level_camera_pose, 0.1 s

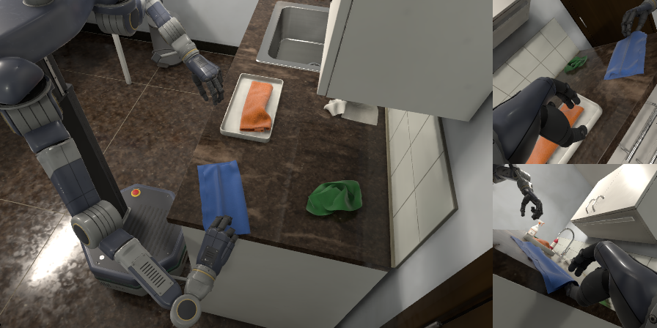R -32 834 434, 31 57 76, 22 -82 53, 18, tips 16 32 123, 23 66 124, 6 65 124, -10 40 60, -21 40 55. L -89 747 856, 25 94 -23, -69 35 63, 39, tips 15 -20 124, 24 -74 125, 6 -74 125, -10 -40 66, -22 -39 59. Base. Camera 1761, 3 79 62, 100 -3 0
R492708359531557576522418553018t500500500i500500500m500500500r500500500l500500500 L478687464525594477431535563039t500500500i500500500m500500500r500500500l500500500 B500500500

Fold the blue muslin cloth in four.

R492709358531557576522418553011t499502500i500496501m500497501r500500502l500500502 Li500501500r500499500
